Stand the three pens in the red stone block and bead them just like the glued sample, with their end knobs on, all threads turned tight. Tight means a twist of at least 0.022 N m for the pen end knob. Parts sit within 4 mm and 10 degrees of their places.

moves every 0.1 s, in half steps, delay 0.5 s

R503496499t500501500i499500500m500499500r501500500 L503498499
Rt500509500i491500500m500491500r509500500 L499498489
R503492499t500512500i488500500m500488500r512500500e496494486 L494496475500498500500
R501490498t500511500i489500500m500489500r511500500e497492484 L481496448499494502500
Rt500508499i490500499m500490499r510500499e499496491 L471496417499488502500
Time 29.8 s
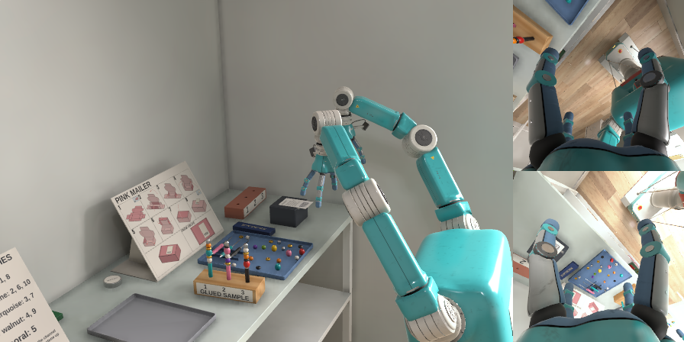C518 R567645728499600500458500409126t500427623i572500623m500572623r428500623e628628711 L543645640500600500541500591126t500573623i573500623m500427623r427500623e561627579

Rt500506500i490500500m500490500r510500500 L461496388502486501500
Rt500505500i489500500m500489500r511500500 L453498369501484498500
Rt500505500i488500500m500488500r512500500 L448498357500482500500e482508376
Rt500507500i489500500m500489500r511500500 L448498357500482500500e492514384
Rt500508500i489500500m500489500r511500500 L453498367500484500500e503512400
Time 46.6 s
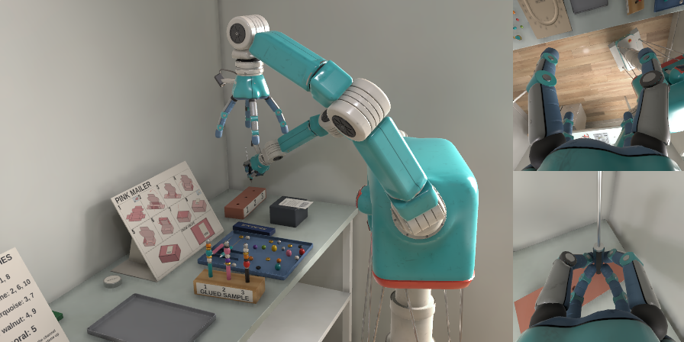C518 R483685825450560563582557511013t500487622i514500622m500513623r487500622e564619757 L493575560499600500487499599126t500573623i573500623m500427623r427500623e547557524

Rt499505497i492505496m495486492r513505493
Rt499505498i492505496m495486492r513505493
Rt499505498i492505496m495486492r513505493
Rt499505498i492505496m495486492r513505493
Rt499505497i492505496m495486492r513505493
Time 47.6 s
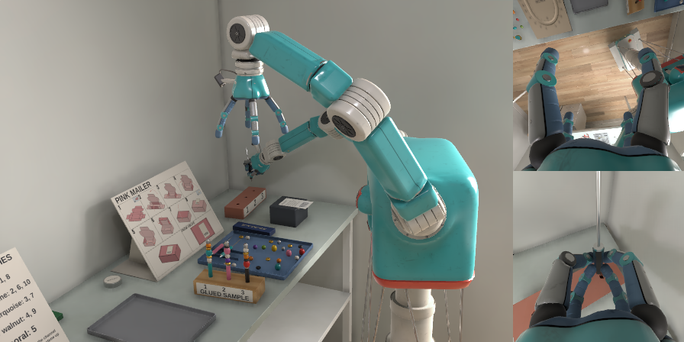C518 R483684827450559563581557512013t500487622i514500622m500513623r487500622e564620756 L493575559499600500487499599126t500573623i573500623m500427623r427500623e547557524

R505534504t499505497i492505496m495486492r513505493
R504526499t499505497i492505496m495486492r513505493
R503522497t499505498i492505496m495486492r513505493
R504524495t499505498i492505496m495486492r513505493
R506524494t499505498i492505496m495486492r513505493
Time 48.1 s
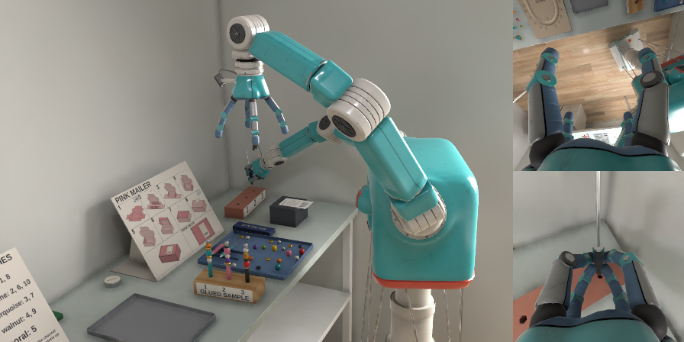C518 R484691828450559563581557512013t500487622i514500622m500513623r487500622e562625756 L493575560499600500487499599126t500573623i573500623m500427623r427500623e547557524

R507522492t499505498i492505496m495486492r513505493
R505514491t499505498i492505496m495486492r513505493
Rt499504498i494505497m495485492r513505493
R503498497t499504498i495505498m495485492r514505493 L503498499
Rt499504498i495505498m495485492r514505493
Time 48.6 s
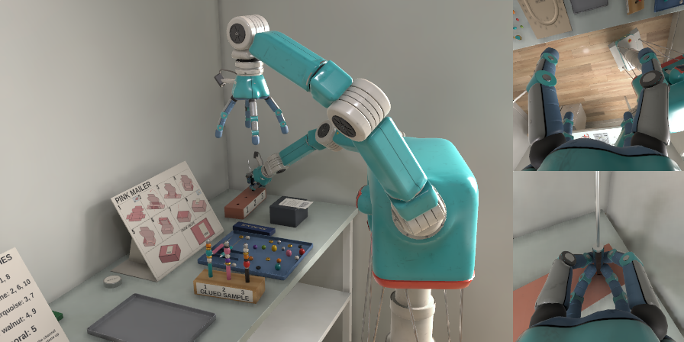C518 R485699828450559564581557512013t500487622i513500622m500513623r487500622e561631755 L493575559499600500487499599126t500573623i573500623m500427623r427500623e547557524

Rt499503498i496503498m497489494r510503495
R503496497t500501499i499501499m499496498r504501498
Rt500499500i501500500m500501500r499500500
R503494497t500498500i502500500m500502500r498500500
R503492499t500497500i503500500m500503500r497500500
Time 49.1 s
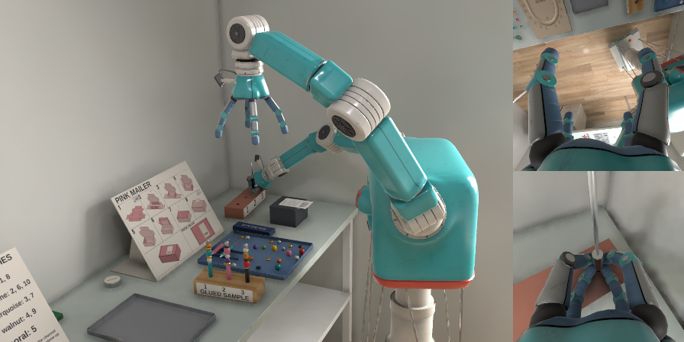C518 R485702827450558564581557512012t500488622i512500621m500513623r487500623e562633755 L493576560499600500487499599126t500573623i573500623m500427623r427500623e547557524

R502490501t500497500i503500500m500503500r497500500
R503490499
R506488496t500498500m500503500r498500500
R509482490t500498501i502500501r498500500
R521468475498502499500t500498501i502500501
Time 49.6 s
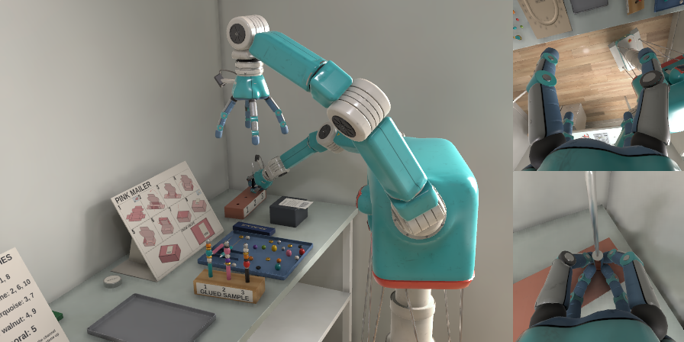C518 R486701827450559563581557512016t500486622i514500622m500515623r485500623e562633755 L493576560499600500487499599126t500573623i573500623m500427623r427500623e547557524

R529452457t500499501
R520452433495506496500e537436514
R502466417488514492500e507448498
R481482397480522485500e474462483
R467494384473528480500i501500501
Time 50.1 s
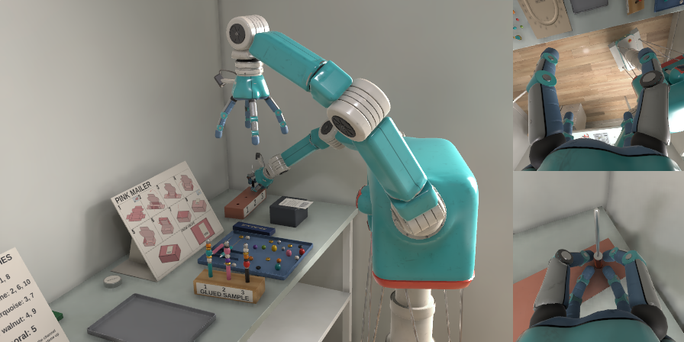C518 R487699825450559563581557511023t500482623i517500622m500518623r482500623e564630757 L493576560499600500487499599126t500573623i573500623m500427623r427500623e547557524

R458494377466534481500
R458496377462538481500
R459496375457538484500
R459498375454540487500
R460500377455540489500
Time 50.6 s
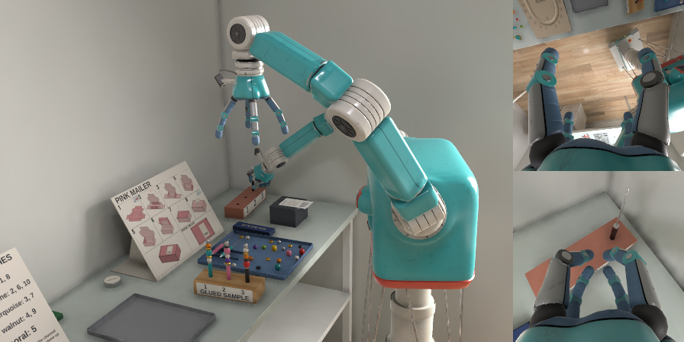C518 R487690804463569562586551495024t500482623i518500622m500519623r481500623e569616759 L493576560499600500487499599126t500573623i573500623m500427623r427500623e547558524

R462502378454540491500
R462506378454540498500
R462510380453540501500
R463514381454540504500
R463516381456538506500
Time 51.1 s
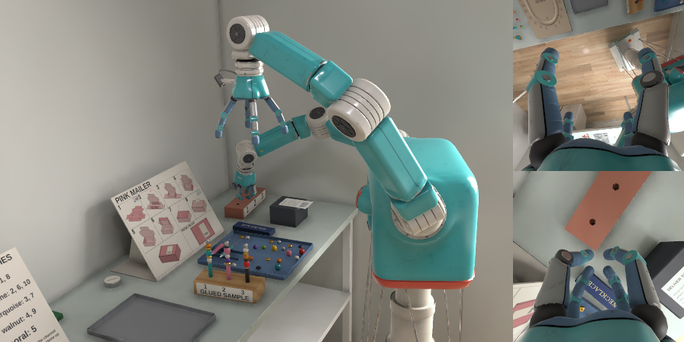C518 R476691770492593537582527449024t500482623i519500623m500519623r481500623e551617747 L493576560499600500487499599126t500573623i573500623m500427623r427500623e547557524

R466518379460536508500
R465520381465532510500
R467522388474524508500
R472520400482516509500
R480516426489510507500
